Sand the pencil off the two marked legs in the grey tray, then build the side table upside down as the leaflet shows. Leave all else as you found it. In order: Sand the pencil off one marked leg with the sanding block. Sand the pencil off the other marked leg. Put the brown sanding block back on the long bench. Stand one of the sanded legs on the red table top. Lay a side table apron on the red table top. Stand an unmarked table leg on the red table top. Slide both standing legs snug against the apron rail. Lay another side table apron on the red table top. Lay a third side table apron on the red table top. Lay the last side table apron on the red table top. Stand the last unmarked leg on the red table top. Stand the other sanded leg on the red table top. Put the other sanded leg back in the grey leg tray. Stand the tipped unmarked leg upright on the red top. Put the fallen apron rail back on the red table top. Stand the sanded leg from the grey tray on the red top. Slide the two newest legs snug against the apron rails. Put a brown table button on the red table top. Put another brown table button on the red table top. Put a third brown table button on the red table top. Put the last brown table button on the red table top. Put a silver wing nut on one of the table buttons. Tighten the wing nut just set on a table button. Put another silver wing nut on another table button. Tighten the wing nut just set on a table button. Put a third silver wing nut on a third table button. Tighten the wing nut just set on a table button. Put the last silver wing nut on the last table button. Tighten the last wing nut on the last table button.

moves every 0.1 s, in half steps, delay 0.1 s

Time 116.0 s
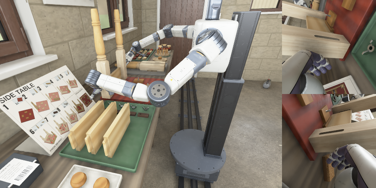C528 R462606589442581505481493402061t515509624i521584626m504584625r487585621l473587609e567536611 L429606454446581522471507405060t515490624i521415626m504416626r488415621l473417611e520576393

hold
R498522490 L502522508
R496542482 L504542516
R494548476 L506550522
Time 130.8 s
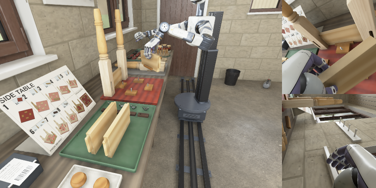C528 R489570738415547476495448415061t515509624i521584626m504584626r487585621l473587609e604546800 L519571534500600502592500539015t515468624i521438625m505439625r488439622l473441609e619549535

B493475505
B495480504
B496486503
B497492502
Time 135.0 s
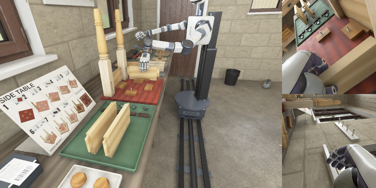C528 R491570746416547474497448415061t515509624i521584626m504584626r487585621l473587609e604546812 L504604551498600501530499595015t515468624i521438625m505439625r488440622l473441609e596564570

L491498503
L489498503l499499500
L486498504
L484498504
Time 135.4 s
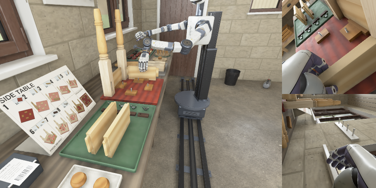C528 R491570746416547474497448415061t515509624i521584626m504584626r487585621l473587609e604546812 L502603552498600501530499595015t515468624i521438625m505439625r488440622l473440609e595564571

L484498504500502500500
L487498502
L489498503
L493498502
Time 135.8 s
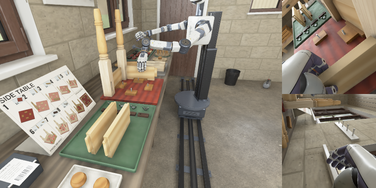C528 R491570746416547474497448415061t515509624i521584626m504584626r487585621l473587609e604546812 L500603552498600501531499595015t515468624i521438625m505439625r488440622l473440609e592563573

hold
hold
L500498500
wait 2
L500500500t500491498i500506498m500502499r500501500
Lt501500500i500501500m500501500r500501500
Lt500502500i500498500m500498500r500498500l500498500
Lt500504500i500496500m500495500r500495500l500495500
Lt500508500i500492500m500491500r500492500l500490500
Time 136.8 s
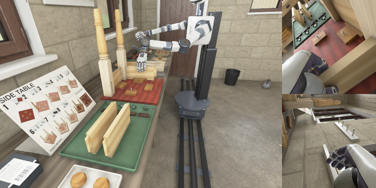C528 R491570746416547474497448415061t515509624i521584626m504584626r487585621l473587609e604546812 L499603553498600501531499595018t516470625i521437626m505438625r488439622l473439609e591563574

Lt500507500m500493501r500491500l500490500
Lt500504500i500496500r500494500
hold
hold
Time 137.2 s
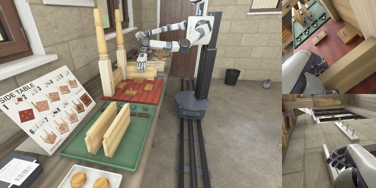C528 R491570746416547474497448415061t515509624i521584626m504584626r487585621l473587609e604546812 L499603553498600501531499595033t515477625i521430626m505430625r488430622l473429609e591563574

Ll500499501
Lm499500500
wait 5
L500472500e500484492
L500444500499502502500t500501500i500498500m500498500r500498500l500498500
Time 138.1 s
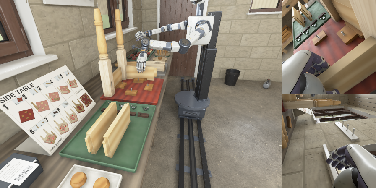C528 R491570746416547474497448415061t515509624i521584626m504584626r487585621l473587609e604546812 L499603553498600501531499595033t515477625i521430625m504430626r488429622l473427610e591563574

L501418502497508503500
L503416505492514506500
L504430507487522509500
L505454510484530510500
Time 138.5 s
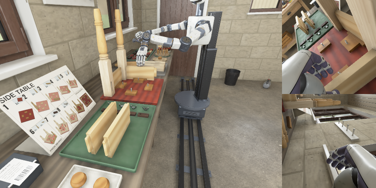C528 R491570746416547474497448415061t515509624i521584626m504584626r487585621l473587609e604546812 L499589553495600498537504593035t515478625i521428625m504428626r488427622l473425610e592558571

L509476513485536508500
L512486514486538506500
L515494511486538504500
L517498507487538502500
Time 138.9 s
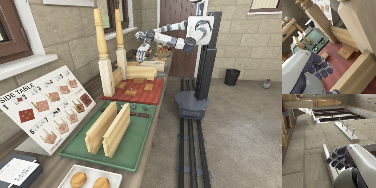C528 R491570746416547474497448415061t515509624i521584626m504584626r487585621l473587609e604546812 L501584555489599489557515581035t515478625i521428625m504428626r488427622l473425610e599559564

L518502503490538499500e544492465
L517506499490536497500
L516506496494530498500
L512506495497522497500
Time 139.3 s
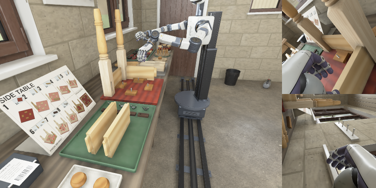C528 R491570746416547474497448415061t515509624i521584626m504584626r487585621l473587609e604546812 L504584556486598485575520563035t515478625i521428625m504428626r488427622l473425610e608558558

L505502497499512498500
hold
hold
L500500500
hold
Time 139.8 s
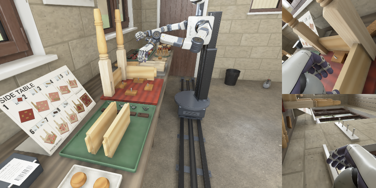C528 R491570746416547474497448415061t515509624i521584626m504584626r487585621l473587609e604546812 L505585555486598485580520557035t515478625i521428625m504428626r488427622l473425610e611557556

B500502500
B502506499
B504512498
B505518498
B508525497
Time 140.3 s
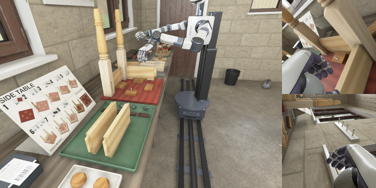C528 R491570745416547475497448415061t515509624i521584626m504584626r487585621l473587609e604546810 L504584554486598485580520557035t515478625i521428625m504428626r488427622l473425610e610557553

B510531497
B511537496
B512542495
B514547494
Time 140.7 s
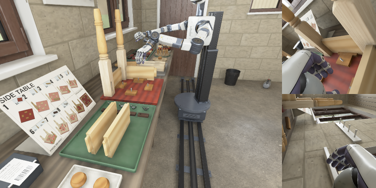C528 R488570734415547475496448415061t515509624i521584626m504584626r487585621l473587609e602546798 L499584542486598485580520556035t515478625i521428625m504428626r488427622l473425610e606557541

B515552494
B516556493
B517560493
B518563492
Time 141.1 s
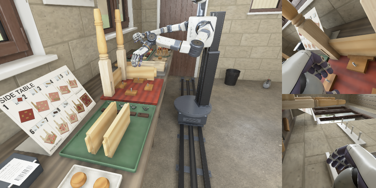C528 R484570715415547477494448415061t515509624i521584626m504584626r487585621l473587609e599546777 L492584524486598485581520554035t515478625i521428625m504428626r488427622l473425610e598557521

B518567492
B518569492
B518571492
B518572491
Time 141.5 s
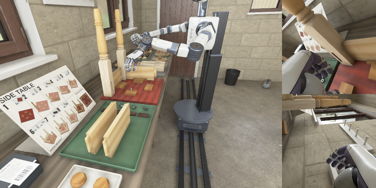C528 R478570691414547479492448415061t515509624i521584626m504584626r487585621l473587609e595546751 L482584499485598486583520553035t515478625i521428625m504428626r488427622l473425610e588557494

B518572491
B518572491
B516572492
B515571492
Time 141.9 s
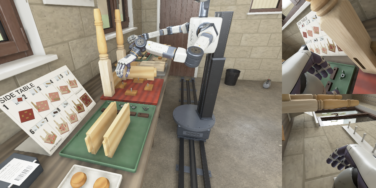C528 R472570665414547481490448415061t515509624i521584626m504584626r487585621l473587609e590546721 L471584473485598486584520550035t515478625i521428625m504428626r488427622l473425610e576557465

B516570492
B515568492
B513565492
B512560493
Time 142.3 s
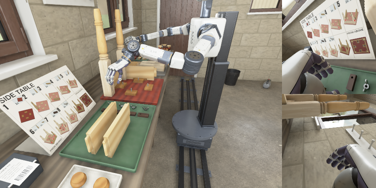C528 R466570639414547483488448415061t515509624i521584626m504584626r487585621l473587609e586546693 L460585447485598487585520548035t515478625i521428625m504428626r488427622l473425610e566557437

B511557493
B510553494
B509548494
B507543495
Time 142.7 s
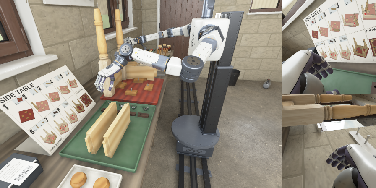C528 R462569618413547485486448416061t515509624i521584626m504584626r487585621l473587609e583546670 L452584427484598487586520547035t515478625i521428625m504428626r488427622l473425610e557557414

B506538496
B506531497
B505525497
B503519497
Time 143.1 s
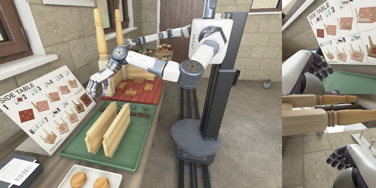C528 R459569604413547486485448416061t515509624i521584626m504584626r487585621l473587609e580546654 L447585413484598487587520546035t515478625i521428625m504428626r488427622l473425610e552557399

B501512498
B501505499
hold
hold
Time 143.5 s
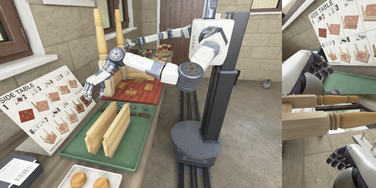C528 R458569599413547487485448416061t515509624i521584626m504584626r487585621l473587609e580546649 L445585408484598488587520545035t515478625i521428625m504428626r488427622l473425610e550557394

hold
hold
hold
hold
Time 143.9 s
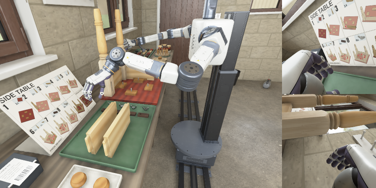C528 R458569600413547487485448416061t515509624i521584626m504584626r487585621l473587609e580546649 L445584409484598487587520545035t515478625i521428625m504428626r488427622l473425610e550557394

hold
hold
hold
L505502493498510498500
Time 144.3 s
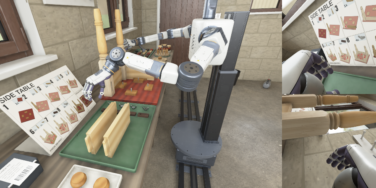C528 R458570600413547487485448416061t515509624i521584626m504584626r487585621l473587609e580546649 L444585409484598487587520545035t515478625i521428625m504428626r488427622l473425610e550557394

L510506485497520495500
L516508474497530493500
L519510469497536493500
L520508463499540492500
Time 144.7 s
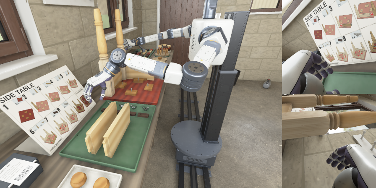C528 R458570600413547487485448416061t515509624i521584626m504584626r487585621l473587609e580546649 L447586406486598488593518532035t515478625i521428625m504428626r488427622l473425610e553556391

L518506462500542490500
L518504462502540490500
L518506462504540488500
L518506460504540488500
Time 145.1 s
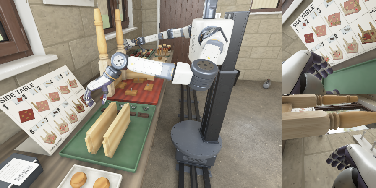C528 R458570600413547487485448416061t515509624i521584626m504584626r487585621l473587609e580546649 L450587399489599491599511505035t515478625i521428625m504428626r488427622l473425610e559553386

L516504462506540489500
L513504466506540489500
L512504472506538487500
L511504479506532489500
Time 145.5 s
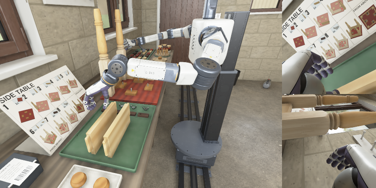C528 R458570600413547487485448416061t515509624i521584626m504584626r487585621l473587609e580546649 L454588392496600497598504479035t515478625i521428625m504428626r488427622l473425610e560551385

L508500485505522493500
L505500493503512496500
hold
hold
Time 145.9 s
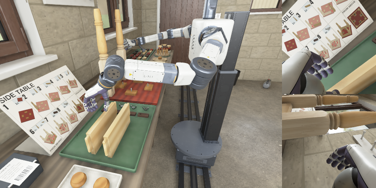C528 R458570600413547487485448416061t515509624i521584626m504584626r487585621l473587609e580546649 L455588389500600500594500467035t515478625i521428625m504428626r488427622l473425610e557551387

hold
L500520500
L502540500
L502556502
L502556500500498500500
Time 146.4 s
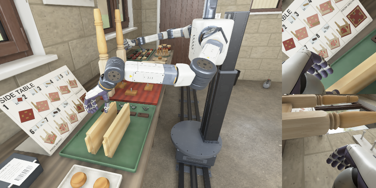C528 R458570600413547487485448416061t515509624i521584626m504584626r487585621l473587609e580546649 L455592389500600500594500467035t515478625i521428625m504428626r488427622l473425610e558552387

L500556500
L500554500
L500548502
L500536500
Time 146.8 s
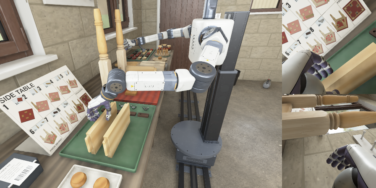C528 R458570600413547487485448416061t515509624i521584626m504584626r487585621l473587609e580546649 L456602389500600500595500467035t515478625i521428625m504428626r488427622l473425610e558556388

L500520500
hold
hold
Lt500492500i500506500m500507500r500506500l500505500
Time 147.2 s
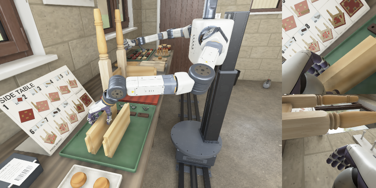C528 R458570600413547487485448416061t515509624i521584626m504584626r487585621l473587609e580546649 L455607390500600500595500467035t515478625i521428625m504428626r488427622l473425610e558558388

Lt500486500i500512500m500513500r500512500l500511500
Li500512500m500513500r500512500
Lt500497499i500502499m500501499r500507500l500508499
Lt500493497i500502499m501499499r500503500
